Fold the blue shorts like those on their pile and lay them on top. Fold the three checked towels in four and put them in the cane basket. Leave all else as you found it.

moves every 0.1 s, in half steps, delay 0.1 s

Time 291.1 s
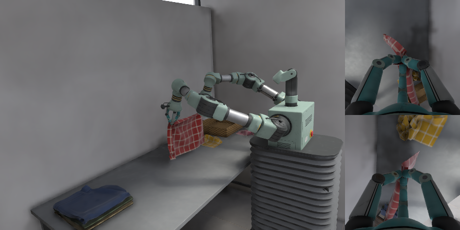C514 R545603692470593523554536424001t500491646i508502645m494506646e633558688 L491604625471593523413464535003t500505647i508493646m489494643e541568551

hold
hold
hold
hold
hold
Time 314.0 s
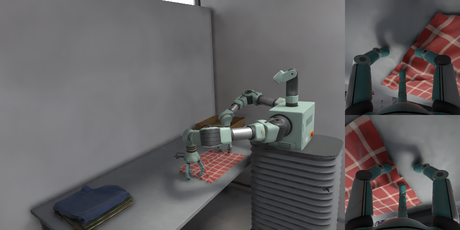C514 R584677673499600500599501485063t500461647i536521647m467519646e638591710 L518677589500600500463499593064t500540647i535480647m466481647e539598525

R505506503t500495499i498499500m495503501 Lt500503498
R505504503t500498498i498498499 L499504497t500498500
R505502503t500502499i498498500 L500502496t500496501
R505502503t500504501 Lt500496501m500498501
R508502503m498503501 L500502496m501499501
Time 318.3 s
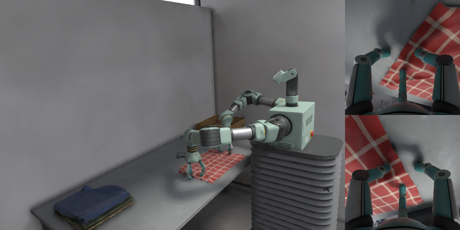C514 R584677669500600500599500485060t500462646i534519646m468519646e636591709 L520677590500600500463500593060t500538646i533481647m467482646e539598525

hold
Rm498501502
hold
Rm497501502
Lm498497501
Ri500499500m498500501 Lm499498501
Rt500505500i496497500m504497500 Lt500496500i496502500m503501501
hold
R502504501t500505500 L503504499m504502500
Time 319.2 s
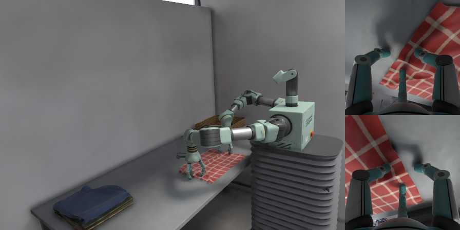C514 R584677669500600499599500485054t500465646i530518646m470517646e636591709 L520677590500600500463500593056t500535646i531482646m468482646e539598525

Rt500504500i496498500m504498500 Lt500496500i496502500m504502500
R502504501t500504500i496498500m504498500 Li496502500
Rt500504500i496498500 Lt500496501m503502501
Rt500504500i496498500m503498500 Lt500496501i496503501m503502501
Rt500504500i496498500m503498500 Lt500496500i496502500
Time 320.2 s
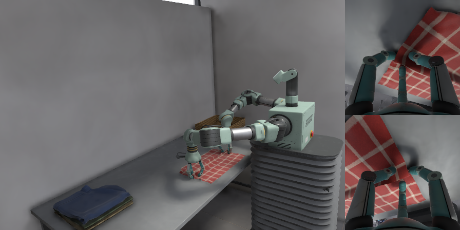C514 R584677669499600500599501485033t500476647i521512647m478512646e636591709 L520677590500600500463500593033t500523646i521488647m477487646e539598525

Rt500505500i495497500m504498500 Lt500496500i496503500m503502501
Rt500505500i495497500m504498500 Lt500496500i496502500m503502500
R504504500t500505500i495497500 Lt500496500i495502500m504502500
Rt500505500i495497500m504498500 Lt500496500i495502500m504502500
Rt500505500i495497500 Lt500496500i496503500
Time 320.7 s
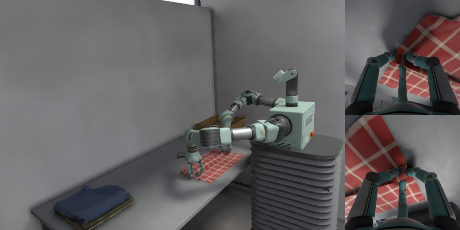C514 R584677669499600500599501485019t500483647i513508647m483510646e635591709 L520677590500600500463500593021t500517646i515491647m482490646e539598525

Rt500505500i495497500m504498500 Lt500496500i496503500m503502500
Rt500501500i495497500m504498500 Lt500496500i496503500m503502500
Rt500499500i495497500m504498500 Lt500495500i495503500m503502500
Ri495497500m504498500 Lt500501500i495503500m504502500
Ri495497500m505498500 Li495503500m504502500
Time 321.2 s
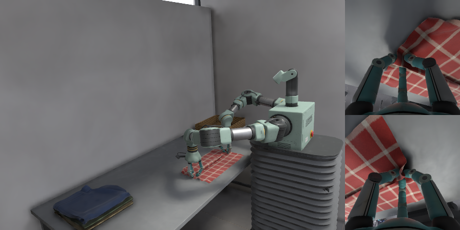C514 R584677669499600500599501485009t500485647i507504647m487506647e635591709 L520677590500600501463499593010t500513647i508495647m486493646e539598525

Ri494497499 L502506497t500502500i495503500m504502500
Ri494497499m506498500 Li495502500m504501500
Rt500509496i488494492m512495494 L501504498i495502499m504501500
R501504503t500522488i473486478m527487481 Li495502499m505501500
Rt500532478i462480460m538481464 Lm505501500
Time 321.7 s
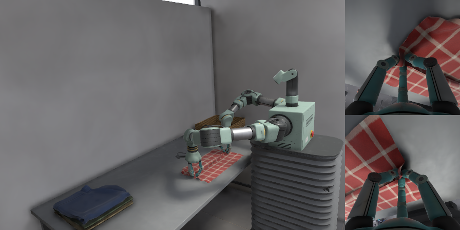C514 R584677669500600500599500485000t500487646i502503646m492502645e635591709 L520677590500600500463500593005t500515647i504498647m489496647e539598525

R502502501t500532477i464478459m535482465 Lt500491496i488506492m511504494
R503502502t500531478 Lt500478488i474515478m526513481
R503504502 L503504499t500469479i463521460m537519465
R503504502 L503502499t500468477i462521457m538519463
L503502499i462520458
hold
L503504499
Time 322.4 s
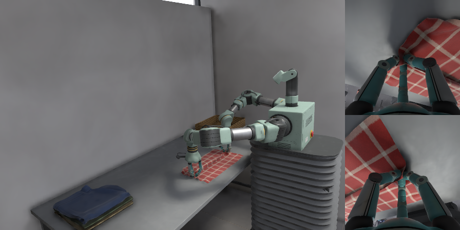C514 R584678669499600500599501485000t500488645i501503646m492502644e636591709 L520677590500600500463500593001t500512646i503500646m490497645e539598525

R503504499
L503504502
R501506498
hold
R499504497 L503504502
L505504503
R499504497
hold
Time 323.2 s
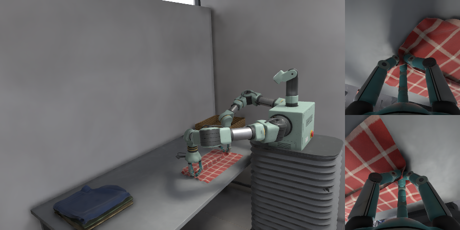C514 R583678669500600500599500485000t500488645i501503646m492503644e635591708 L520677591500600500463500593001t500512645i503500646m490497645e538599525

R499504497 L505504503
hold
R499504497 L505504503
hold
R499504497 L505504503
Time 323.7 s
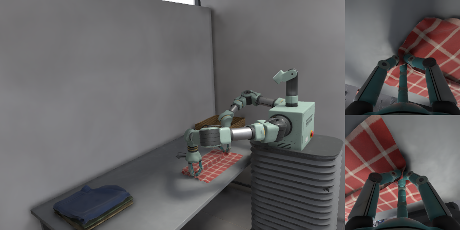C514 R583678668500600500599500485000t500488645i501503646m492503644e635591708 L520677591500600500463500593001t500512645i503500646m490497645e538599526

hold
R500504496 L505504503
L506504501
R500504496 L506504501
L505504503
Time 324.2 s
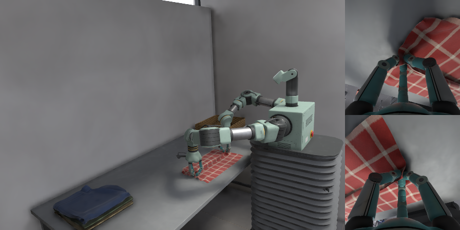C514 R583678668500600500599500485000t500488645i501503646m492502644e634591708 L521677591500600500463500593001t500512645i503500646m490497645e538598526

R499506497 L505504503
L505504503
R499504497 L505504503
hold
hold
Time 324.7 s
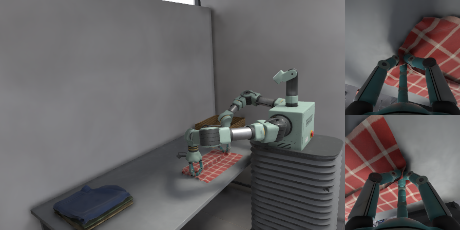C514 R582678668500600500599500485000t500488645i501503646m492503644e634591707 L521677592500600500463500593001t500512645i503500646m490497645e538598526

L504504500
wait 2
R503496499 L504496500
R503488499 L504488500
R500474500 L504474500
R500458500 L504458500
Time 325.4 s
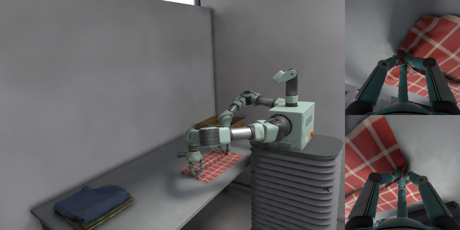C514 R582677667500600500599500485000t500488645i501503646m492502644e634591707 L521677592500600500463500593001t500512646i503500646m490497645e538598526

R500446500 L506444501
R500440500 L506440501
R499438502498498499500 L503436502
R499436502 L502436501498502499500
R499436502 L502436501
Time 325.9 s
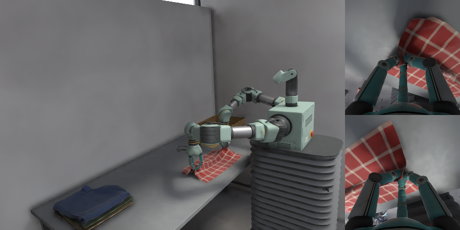C514 R581665667500600500599500486000t500488645i501503646m492502644e636584707 L522665592500600500463500593001t500512646i503500646m490497645e539593525

R501436503 L503436502
R501436503 L503436502
R501436503 L502436501
R499436502 L501436503
R499438502 L501436503
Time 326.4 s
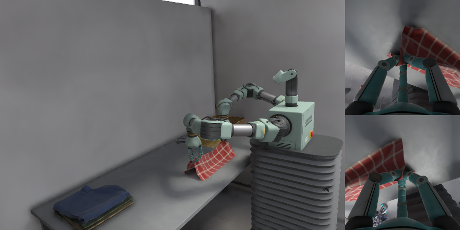C514 R581653668500600500599499486000t500488645i501503646m492502644e638576706 L521653593500600500464500593001t500512646i503500646m490497645e540588525

R500440500 L501440503
R502446501 L501444503
R502454501 L500454500
R502464501 L500464500
R502478501
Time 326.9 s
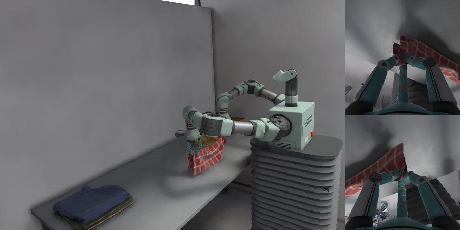C514 R580643668500600500599500486000t500488645i501503646m492502644e640570704 L521643593500600500464500593001t500512646i503500646m490497645e541584525

L502488501
hold
hold
hold
hold
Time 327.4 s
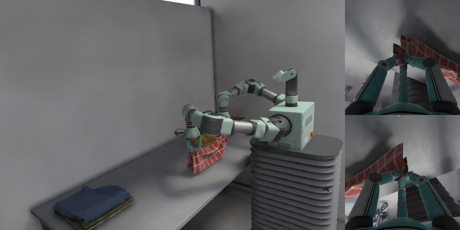C514 R580642668501600500599499486000t500488645i501503646m492502644e640569704 L521642593500600499464501593001t500512646i503500646m490497645e541583526

hold
hold
hold
hold
hold
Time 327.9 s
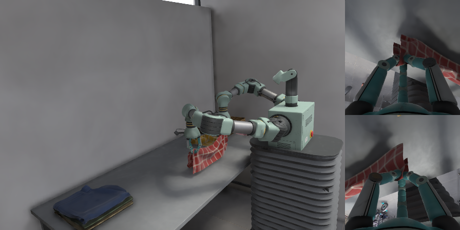C514 R580642668501600500599499486000t500488645i501503646m492502644e640569704 L521642593500600499464501593001t500512646i503500646m490497645e541583526

hold
hold
hold
hold
hold
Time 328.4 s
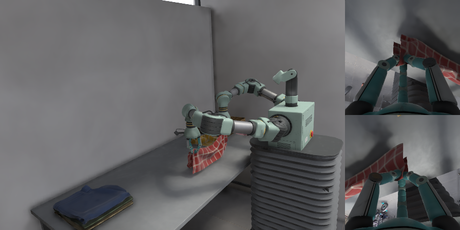C514 R580642668501600500599499486000t500488645i501503646m492502644e640569704 L521642593500600499464501593001t500512646i503500646m490497645e541583526

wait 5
R508496498499500497500 L508496498498498499500
R513494494494500494500 L513494494494498494500
R524492489490500489500 L522492488491498487500
R529492483486502484500 L528492482487500483500
R537492478483502478500 L534492476483500478500
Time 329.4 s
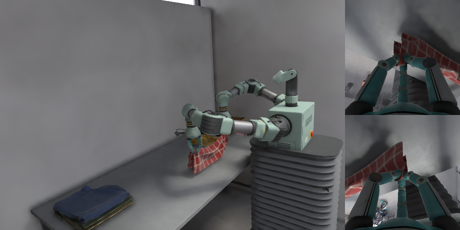C514 R583641667505600496599494486000t500488645i501503646m492502644e640570704 L523641591505600496463506593001t500512646i503500646m490497645e541582526

R541494476480502476500 L538492474480500476500
R542494474479500473500 L540492471478500475500e498482522
R542496474478500475500 L541494472478500475500e498482522
R541498472479500473500 L541496472478498475500
R541500472478500475500 L541498472479498473500
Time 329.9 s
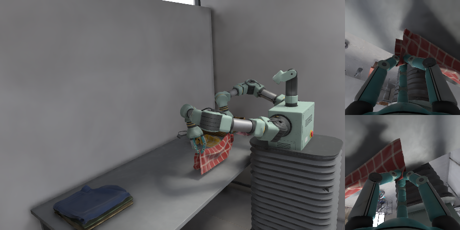C514 R591640661523596482596475487000t500488645i501503646m492503645e639572705 L531641585522596482466525591001t500512645i503500646m490497645e541579529

R541502472479500473500 L540500471479500473500
R540502471478500475500 L540502471479500473500
R540504471479500473500 L540504471479500473500
R540506471479500473500 L540506471478500475500
R539508472480500476500 L539506472480500476500
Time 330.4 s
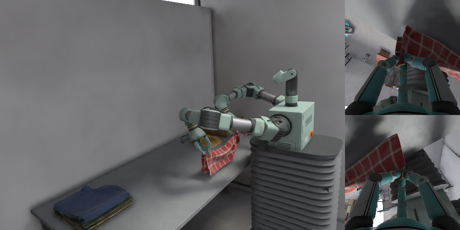C514 R599641655540586469589456492000t500488645i501503646m492503645e637578706 L539641579540586469472543586001t500512645i503500646m490497646e540579532

R535508475482500477500 L535506475482500477500
R529506480486500482500 L529506480484500480500
R521504485490500486500 L523504486488500485500
R515502491
L509500496
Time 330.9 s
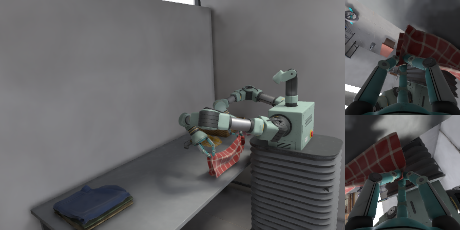C514 R604643651550577461583445497000t500488645i501503646m492503645e636583707 L544643575550577461478555581001t500512645i502500646m490497646e539580534

R506500499498500499500
R503498499
hold
hold
hold
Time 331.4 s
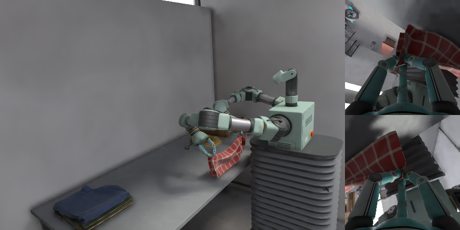C514 R605643650550577460583444498000t500488645i501503646m492503645e636583707 L545643575550577460479555580001t500512645i502500646m490497646e539580534

hold
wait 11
R502502504 L500502500
R499508506 L496506502
R495516511 L490514505
R490522515 L485518509
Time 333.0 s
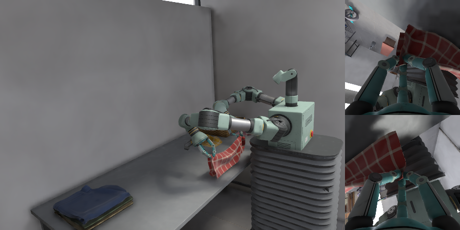C514 R604644651550577460583444498000t500488645i501503646m492503645e636584707 L544644575550577460479555580001t500512645i502500646m490497646e539580535

R485524521 L479522515
R478524524 L473522521
R470520529 L469520528
R464518532 L464518532
R460516534 L462518535500502500500
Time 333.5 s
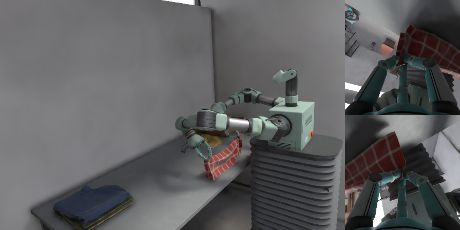C514 R599649656550576460583444498000t500488645i501503646m492503645e633587706 L538649579550577460479556580001t500512645i503500646m490497646e537582542

R460518534 L460518534
R463520533501500503500 L461520532502500501500e488526554
R464522532502500504500 L464522532502500504500
R465526530504500505500 L465524530504500505500
R466528528504500505500 L465526530
